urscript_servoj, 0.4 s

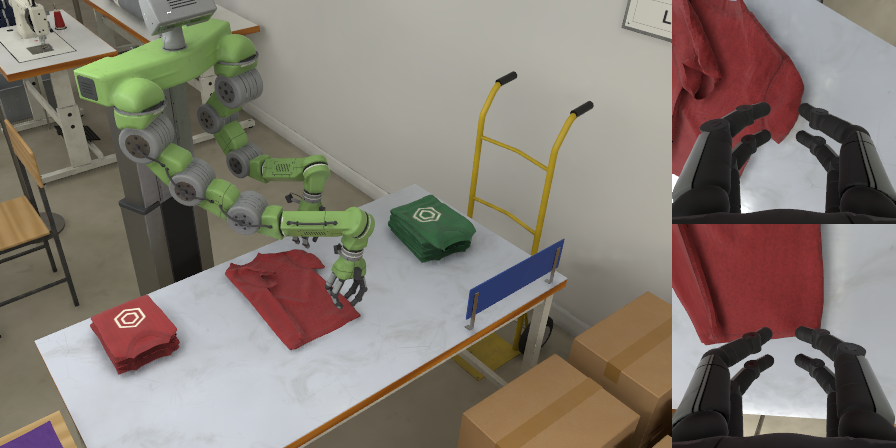R joints -18 42 8 48 125 132 90, 606 -52 79, -8 -14 -99, 52 84 -16, 24, tips 18 -20 146, 18 21 146, -18 20 146, -18 -21 146. L joints -6 -41 68 83 127 150 40, 356 135 83, -9 -13 -99, -5 99 -12, 30, tips 19 23 146, 18 -23 147, -18 -23 147, -18 23 147. Torso joints 740. Base. Camera 1323 -1280 1322, -43 70 -57, 86 51 -1
servoj([-0.3196, 0.7317, 0.1452, 0.8377, 2.1817, 2.3093, 1.5710]) # right
rq_move(205) # right
set_thumb([0.018, -0.020, 0.146]) # right
set_index([0.018, 0.021, 0.146]) # right
set_middle([-0.018, 0.020, 0.146]) # right
set_ring([-0.018, -0.021, 0.146]) # right
servoj([-0.1056, -0.7164, 1.1813, 1.4458, 2.2183, 2.6096, 0.7014]) # left
rq_move(194) # left
set_thumb([0.019, 0.023, 0.146]) # left
set_index([0.018, -0.023, 0.147]) # left
set_middle([-0.018, -0.023, 0.147]) # left
set_ring([-0.018, 0.023, 0.147]) # left
set_torso([0.740])
set_base([0.000, 0.000, 0.0000])

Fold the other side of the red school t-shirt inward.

servoj([-0.3246, 0.6949, 0.1251, 0.9162, 2.3443, 2.1954, 1.6185]) # right
set_middle([-0.018, 0.021, 0.146]) # right
set_ring([-0.018, -0.020, 0.146]) # right
servoj([-0.1947, -0.7130, 1.1440, 1.4727, 2.2085, 2.4720, 0.5974]) # left
set_thumb([0.019, 0.023, 0.147]) # left
set_index([0.018, -0.022, 0.147]) # left
set_middle([-0.018, -0.024, 0.147]) # left
set_base([0.000, 0.000, 0.0003])
